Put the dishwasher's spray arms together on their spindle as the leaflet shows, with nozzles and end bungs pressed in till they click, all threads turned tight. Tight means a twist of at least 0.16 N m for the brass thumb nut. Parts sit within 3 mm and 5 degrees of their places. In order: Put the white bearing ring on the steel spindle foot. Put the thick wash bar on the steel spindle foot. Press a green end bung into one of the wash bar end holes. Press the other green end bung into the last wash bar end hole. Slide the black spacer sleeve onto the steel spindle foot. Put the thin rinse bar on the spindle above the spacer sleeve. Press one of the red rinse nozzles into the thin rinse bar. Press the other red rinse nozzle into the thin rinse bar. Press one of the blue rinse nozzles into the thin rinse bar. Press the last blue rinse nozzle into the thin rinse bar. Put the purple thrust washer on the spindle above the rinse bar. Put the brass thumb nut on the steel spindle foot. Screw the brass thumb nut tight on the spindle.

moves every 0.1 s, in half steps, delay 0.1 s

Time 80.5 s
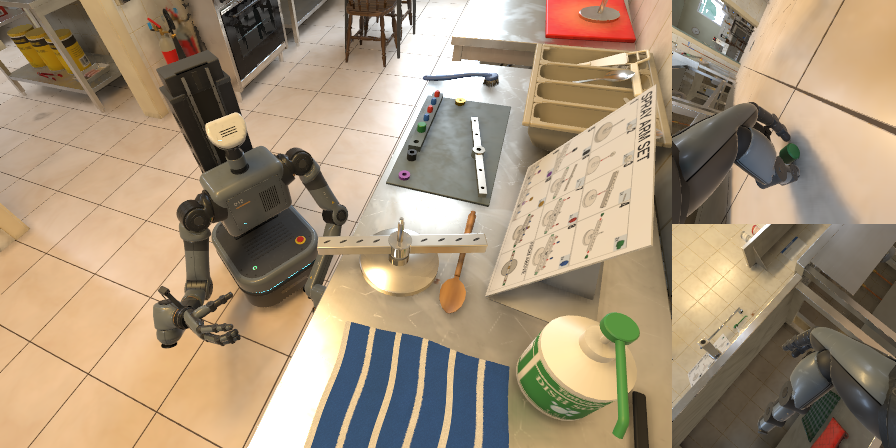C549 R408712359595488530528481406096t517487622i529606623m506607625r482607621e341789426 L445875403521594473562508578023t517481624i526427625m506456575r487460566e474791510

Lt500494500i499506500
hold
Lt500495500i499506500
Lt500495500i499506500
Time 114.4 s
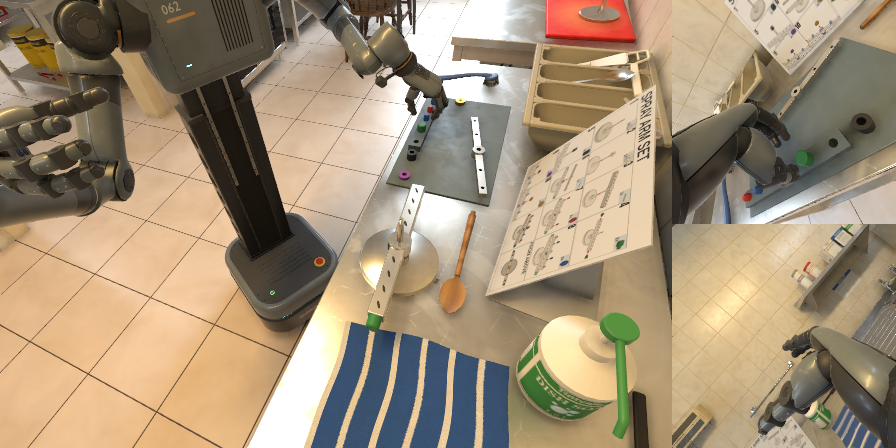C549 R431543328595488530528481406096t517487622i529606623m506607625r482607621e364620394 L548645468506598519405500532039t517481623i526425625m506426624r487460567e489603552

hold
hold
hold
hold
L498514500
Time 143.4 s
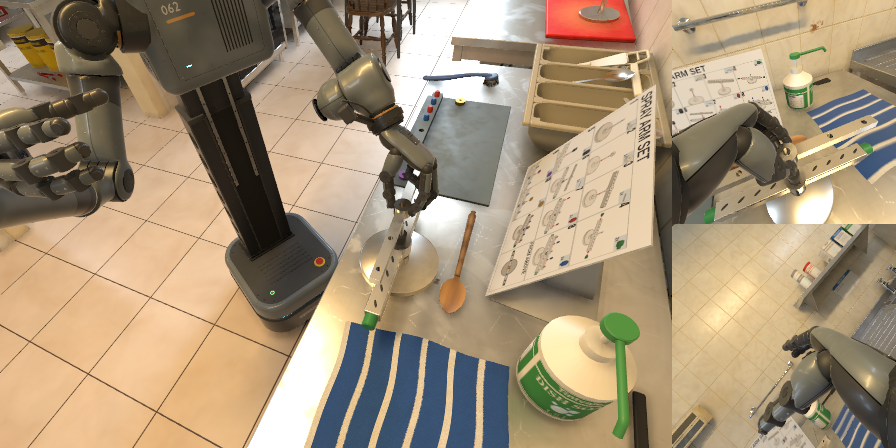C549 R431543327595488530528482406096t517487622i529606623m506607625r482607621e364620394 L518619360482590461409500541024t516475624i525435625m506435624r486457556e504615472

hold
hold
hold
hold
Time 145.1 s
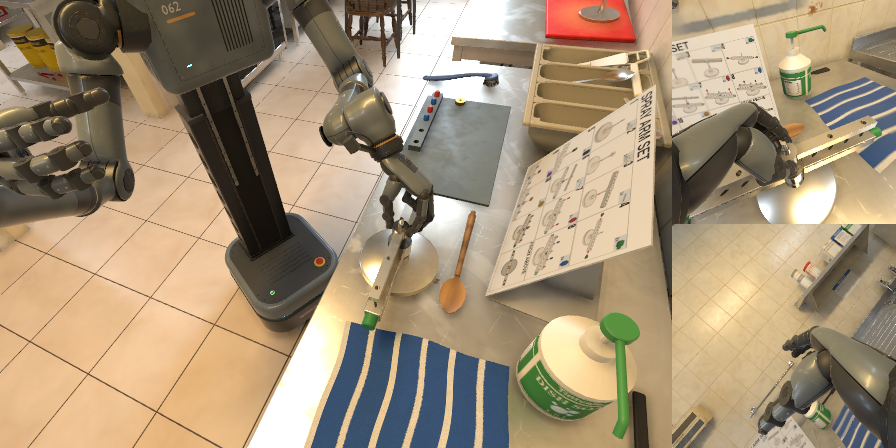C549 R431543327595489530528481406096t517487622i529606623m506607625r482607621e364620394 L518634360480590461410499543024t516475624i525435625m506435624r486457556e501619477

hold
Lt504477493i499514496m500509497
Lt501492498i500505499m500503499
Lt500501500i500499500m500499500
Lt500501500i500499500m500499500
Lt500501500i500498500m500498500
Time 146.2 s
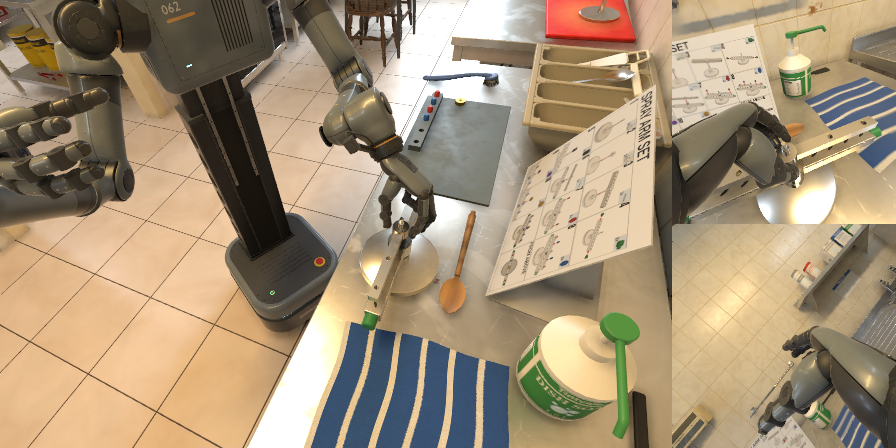C549 R431543327595488530528481406096t517487622i529606623m506607625r482607621e364620394 L518634360480590461410499543039t516482624i526426625m506427624r487458558e501619476

Li500499500m500499500r500501505
Lr500500504
L500496502t500499500
L503478505t500499500e512492500
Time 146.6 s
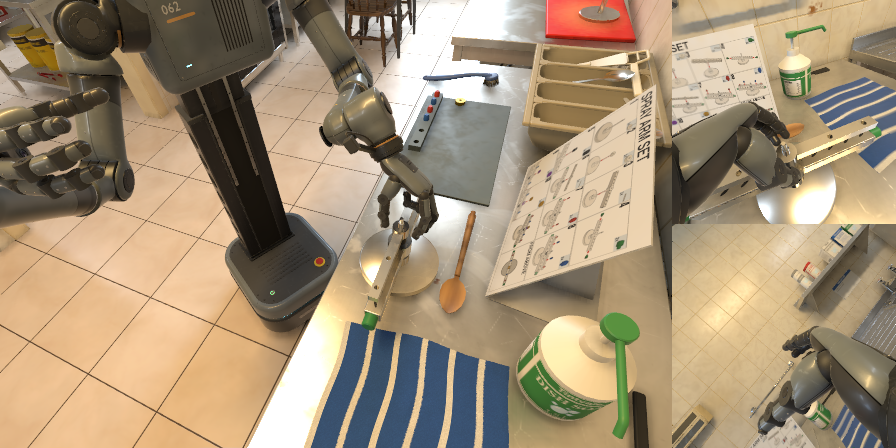C549 R431543327595488530528481406096t517487622i529606623m506607625r482607621e364620394 L518634360480590461410499543047t517485624i526422625m506422624r487460565e501619476

L508460515502500498500
L518460545504502499500
L529470577504504499500
L536484596505504497500
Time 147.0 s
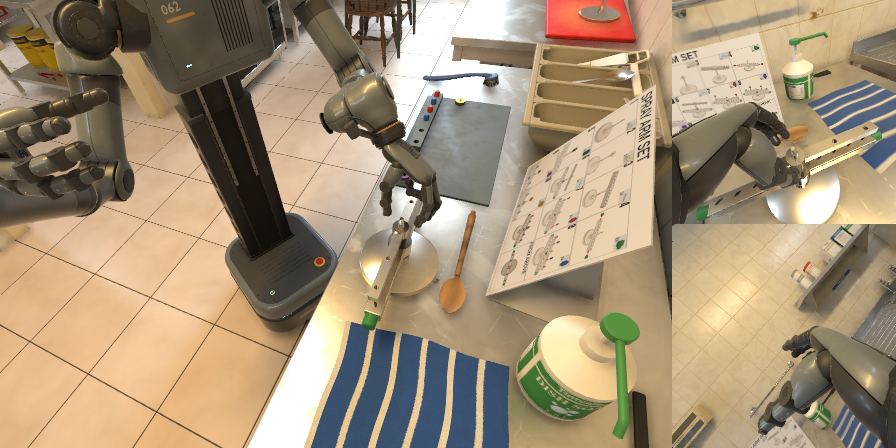C549 R431543327595488530528481406096t517487622i529606623m506607625r482607621e364620394 L520627365481591462410499543046t517485624i526422625m506422624r487460566e504618479

L541492603507502497500t500497500i500503500m500503500
L541498603507502497500t500495500i500505500m500505500e511498589
L540502601507504497500t500495500i500505500m500505500
L538504601507504497500t500495500i500505500m500504500
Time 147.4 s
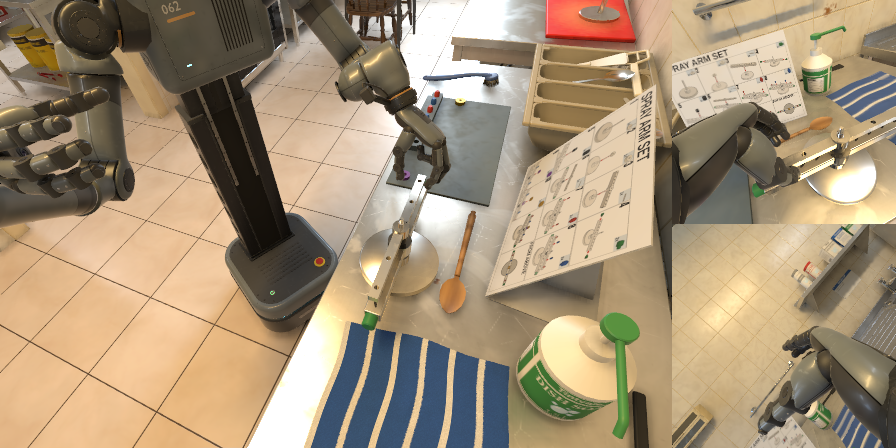C549 R431543328595489531528481406096t517487622i529606623m506607625r482607621e364620394 L529625387482592466411500545041t517482624i526424625m506425624r487460566e506619497

L538504601507504497500i500502500m500501500
L539506603507504497500t501488498i499507499m500506499r500500498
L538508601509504495500t500498500i500502500m500501500r500500501
L536508600509504495500t500502500i500499500r500500501
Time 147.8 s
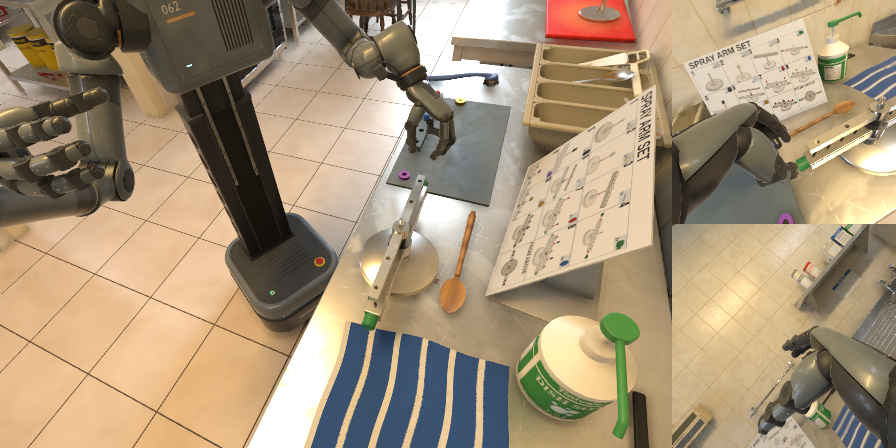C549 R431543327595488530528481406096t517487622i529606623m506607625r482607621e364620394 L538626409484594470412500547029t517475623i526430625m506429624r487460566e504616517

L536510600509504495500i500498500
L534512602511504496500i500499500e472468581
L532514602511504496500e466466578
L530518601509504495500e457470573
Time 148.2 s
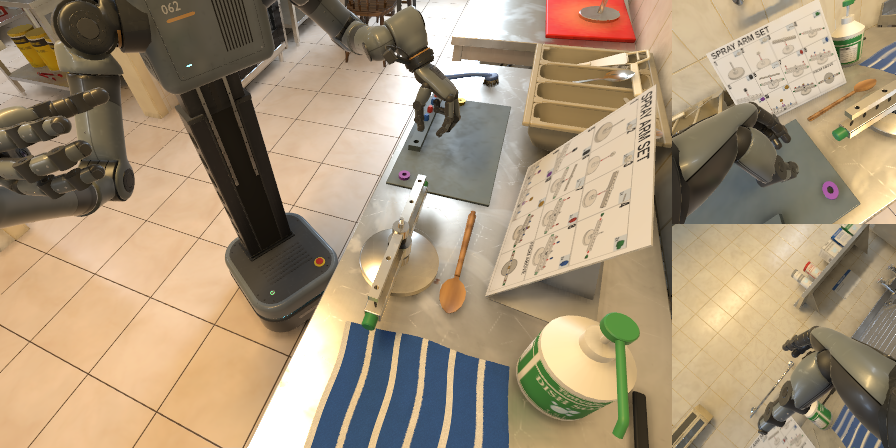C549 R431543327595488530528481406096t517487622i529606623m506607625r482607621e364620394 L545628429486596476413500550031t517477623i526430625m506430624r487460567e498611536

L527520603509504495500
L523520602509502495500
L521522602507502495500
L521524604507502495500
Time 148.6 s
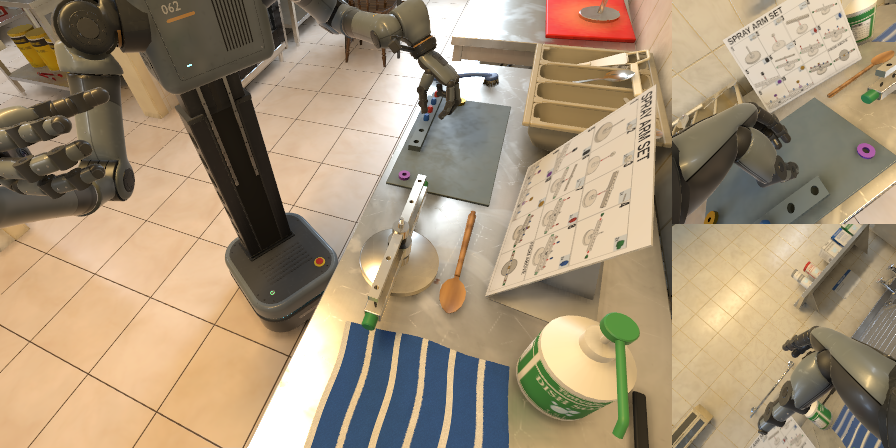C549 R431543327595488530528481406096t517487622i529606623m506607625r482607621e364620394 L552633455490598484415500552031t517477623i526430625m506430624r487460567e488604550

L519524604507502497500
L517528602507502497500
L518532598507502497500
L514536581507502497500
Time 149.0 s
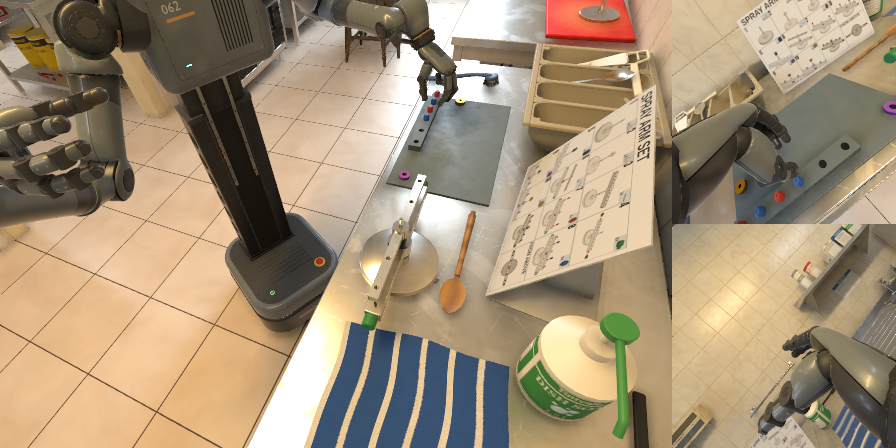C549 R431543327595488530528481406096t517487622i529606623m506607625r482607621e364620394 L556638477493599488416500554031t517477623i526430625m506429624r487460567e475598560

L509540560
L505538533502500498500
L502532512
L500518500
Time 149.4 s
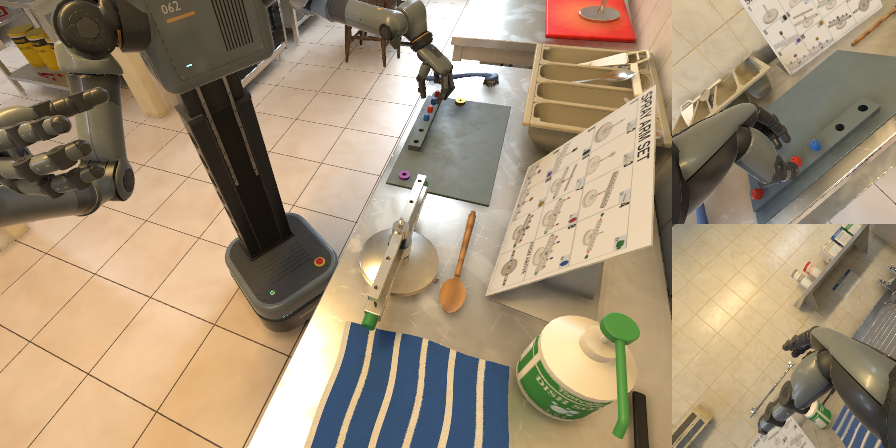C549 R431543328595488530528481406096t517487622i529606623m506607625r482607621e364620394 L558647491494599491416500555031t517477623i526430625m506429624r487460567e469595563

hold
hold
hold
hold
L502514500
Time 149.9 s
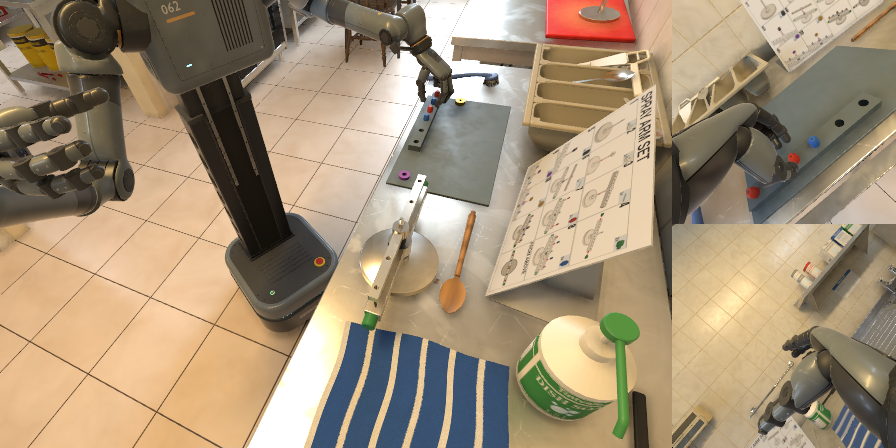C549 R431543327595489530528481406096t517487622i529606623m506607625r482607621e364620394 L558649491495600492416500555031t517477623i526430625m506429624r487460567e469596562

L502528500
L500528500
L500522500
L500512500
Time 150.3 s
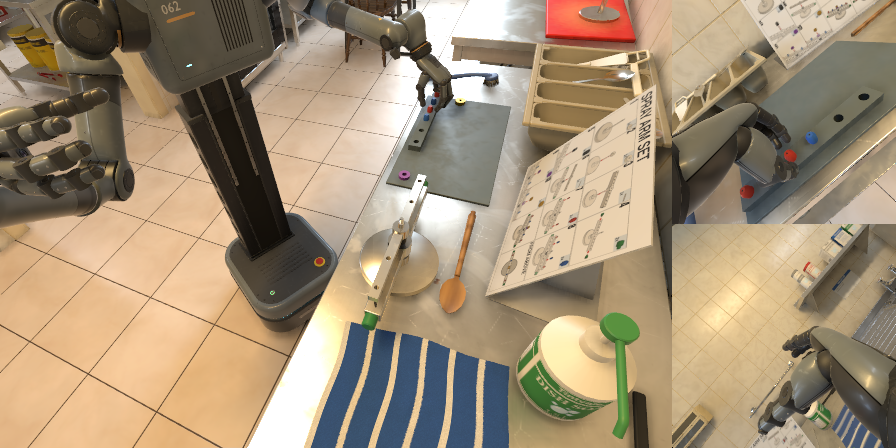C549 R431543327595489530528481406096t517487622i529606623m506607625r482607621e364620394 L559654491494599492416500555031t517477623i526430625m506429624r487460567e469597561

hold
hold
Lt500497500i500503500m500502500
Lt500495500i500505500m500505500
hold
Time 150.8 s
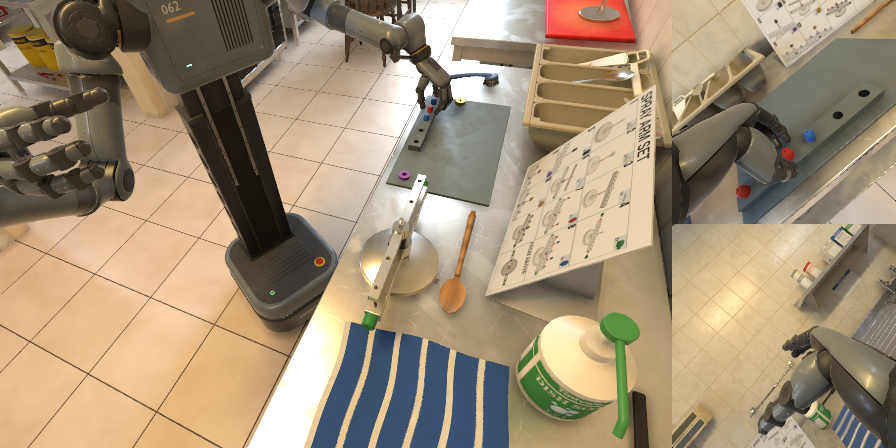C549 R431543327595489530528481406096t517487622i529606623m506607625r482607621e364620394 L559655491495600492416500555031t517477623i526430625m506430624r487460567e468598561

Lt500496500i500505500m500505500
Lt500496500i500505500m500505500
Li500505500m500499500
Lt500496500i500505500m500499500
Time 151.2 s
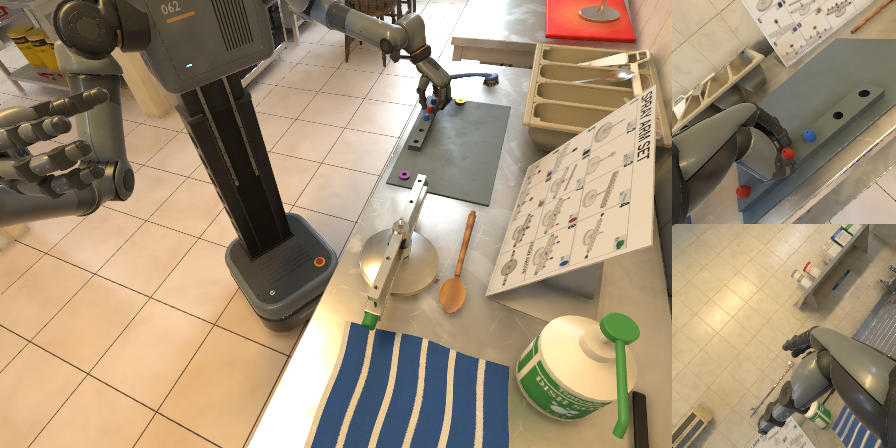C549 R431543327595489530528481406096t517487622i529606623m506607625r482607621e364620394 L559655491495600492416500555019t517471624i525437625m506435625r487460567e468598561

Lt500496500i500505500
Lt500498500i500501500
Lt500496499i500503499m500503499r500500499
Lt501491497i500505498m500505498r500500497
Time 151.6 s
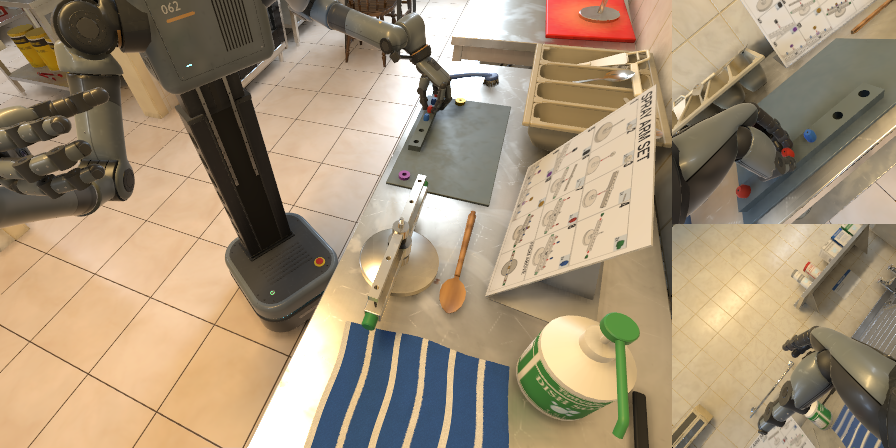C549 R431543327595488530528481406096t517487622i529606623m506607625r482607621e364620394 L559655491495600492416500555015t517469624i525440625m506434625r487460567e468598561

Lt501487495i499508497m500507497
Lt502488496r500500497
Lm500504499r500500497
Lt502489497i499510497r500500497
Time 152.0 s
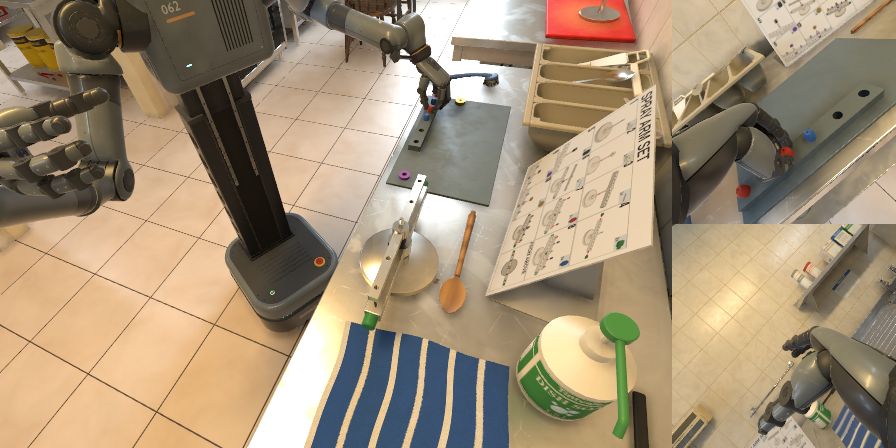C549 R431543327595488530528481406096t517487622i529606623m506607625r482607621e364620394 L558655491495600492416500555009t516466622i525440625m506440622r487460564e468598561

Lm500502500r500500497
Lt503488497r500500497
L500496500t503492498i499508497m500501500
L500478500r500499498
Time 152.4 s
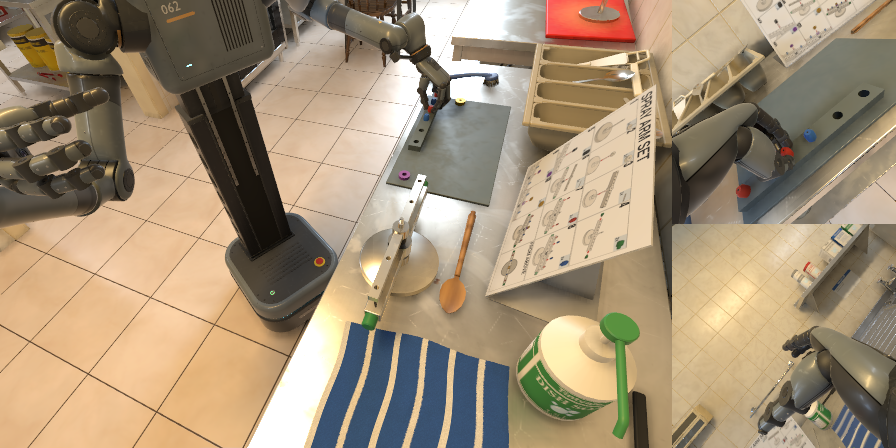C549 R431543327595488530528481406096t517487622i529606623m506607625r482607621e364620394 L558655491495600492416500555009t516466623i525440625m506441623r487460560e468598561

L501458494r500499498
L500448470
L496448443
L496456417r500499499
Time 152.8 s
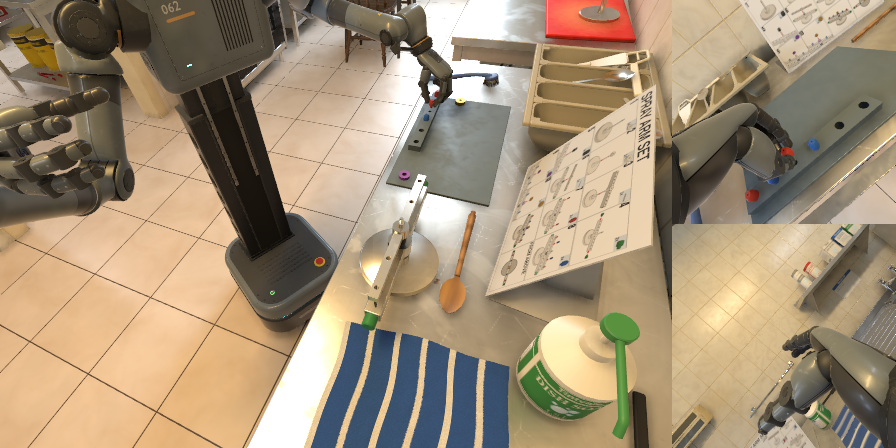C549 R431543328595488530528481406096t517487622i529606623m506607625r482607621e364620394 L559647489495599492416500555009t517466623i525440625m506441623r487459557e470597562

L496468402t502490497i499509497
L495474396500500498500t502489497i499510497m500502499r500499499
L491476396t502487496r500499500
L489476397
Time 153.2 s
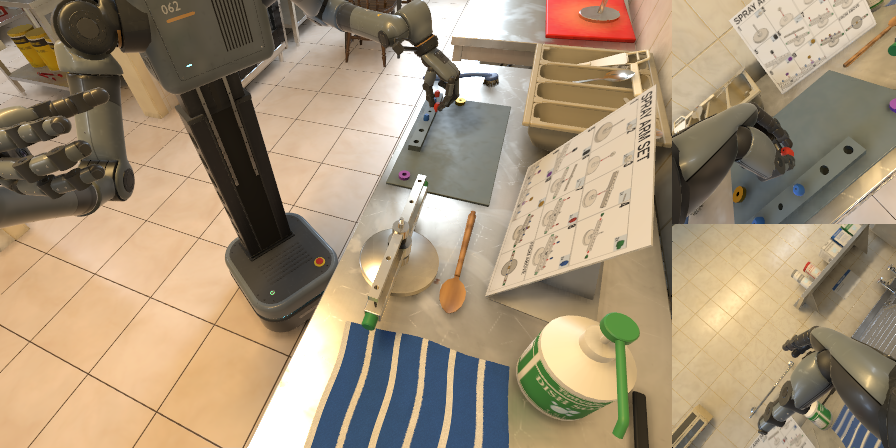C549 R431543327595489530528481406096t517487622i529606623m506607625r482607621e364620394 L557640469495600492416500555009t517466623i525440625m506441623r486458556e482602555

L487476397t503487496i499512496m500503499
L483476398
L480474400498502500500
L474474399
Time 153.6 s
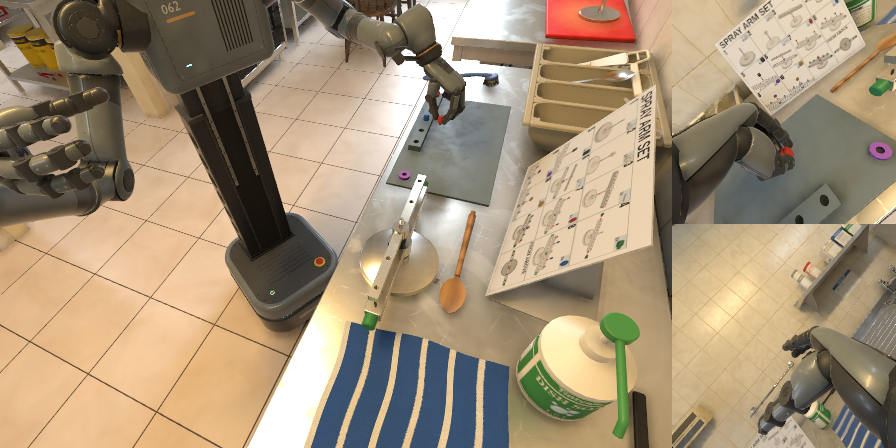C549 R431543327595489530528481406096t517487622i529606623m506607625r482607621e364620394 L554634446495600492416500555008t517466623i525440625m506441623r486457556e496607542

L470472403
L466472404
L462472403e545506416
L459474405
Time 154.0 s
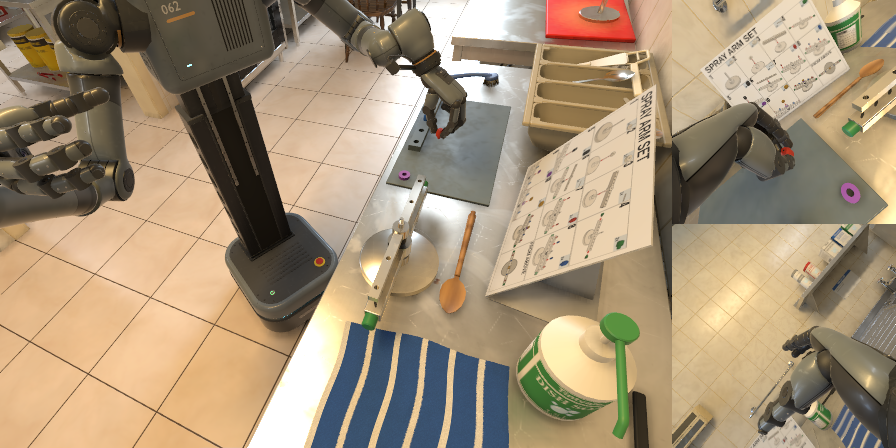C549 R431543327595489530528481406096t517487622i529606623m506607625r482607621e364620394 L548628424495600492417501555008t517466623i525440625m506442623r486457556e507611525

L457474407
L455476408
L456482413500500502500
L462498428
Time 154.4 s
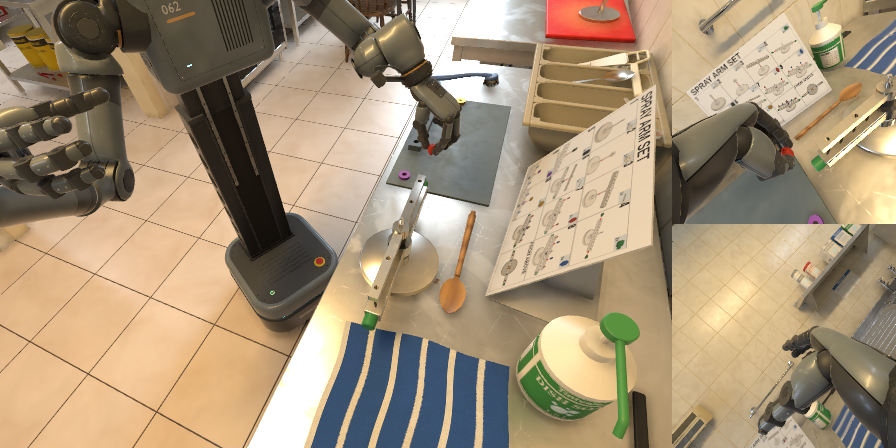C549 R431543327595489530528481406096t517487622i529606623m506607625r482607621e364620394 L539623404495600492417501555008t517466623i525440625m506442623r486457556e514612505

L471514447
L486524474
L497526493t503491498i499509497m500501500
L500516502
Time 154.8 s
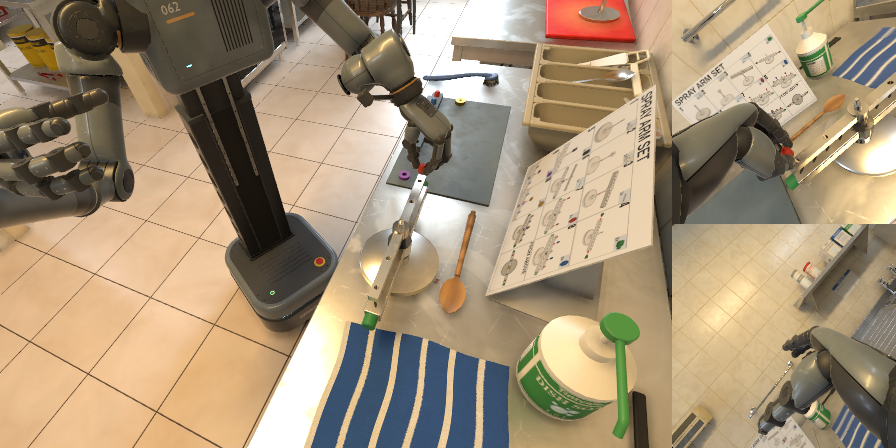C549 R431543327595488530528481406096t517487622i529606623m506607625r482607621e364620394 L532625391495600492417500555008t517466623i525440625m506442623r486457556e514612493

hold
hold
hold
hold
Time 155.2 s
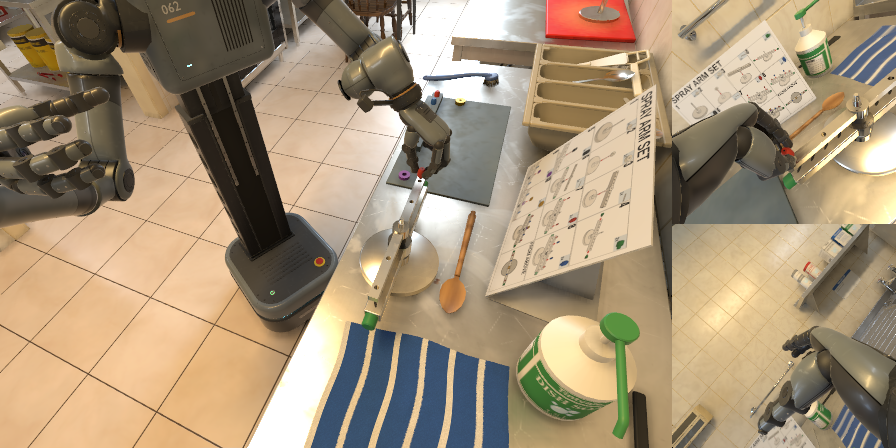C549 R431543327595489530528481406096t517487622i529606623m506607625r482607621e364620394 L532627392495599491417500555009t518466624i525440625m506442623r486457556e513613494

L500500502500498500500
hold
L500500500
hold
